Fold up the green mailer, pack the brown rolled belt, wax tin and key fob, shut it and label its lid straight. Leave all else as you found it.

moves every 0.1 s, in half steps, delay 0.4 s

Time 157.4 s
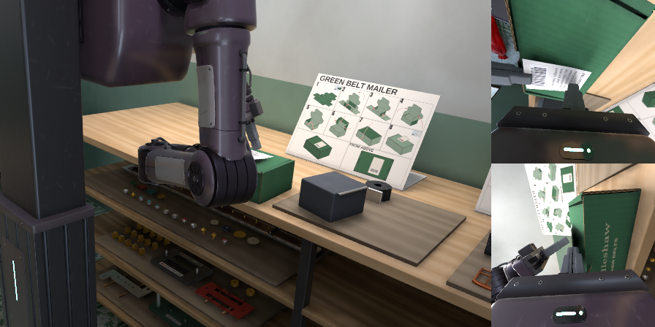C521 R506603538561517577489599487000e497574421 L518604553539591483540500592000e419533578

L500504498
hold
R500498498
R491496487
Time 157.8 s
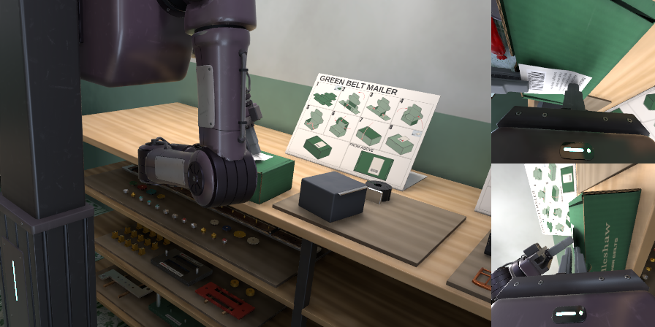C521 R506603538561517577489599487010e497574421 L518606553539590483540500592000e418535578

R480496475
R472494464
R469488462e478492470
R463484453e461486455
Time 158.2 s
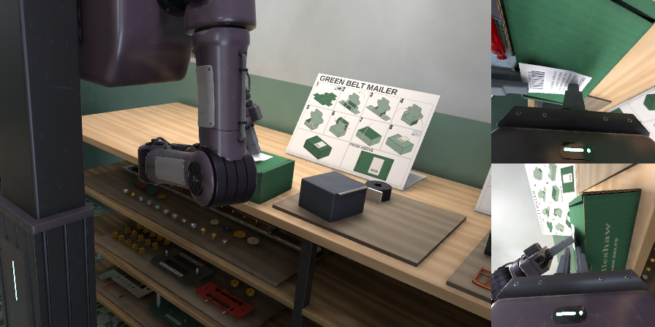C521 R506603538561517577489599487010e497574421 L518606553539590483540500592000e418535578

R461482449e454482447
R474488466e470488466
R493496487
hold
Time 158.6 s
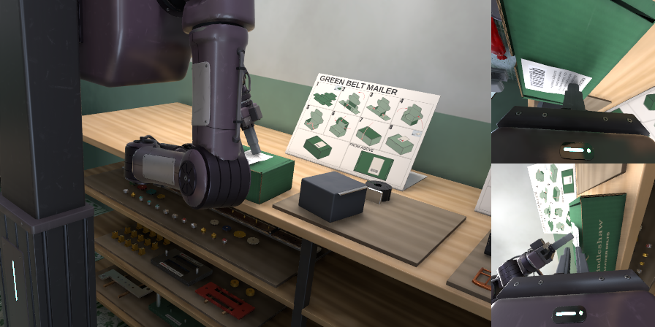C521 R499601530561517577489598486010e494573416 L518606553539591483540500592000e418535578

hold
hold
hold
hold
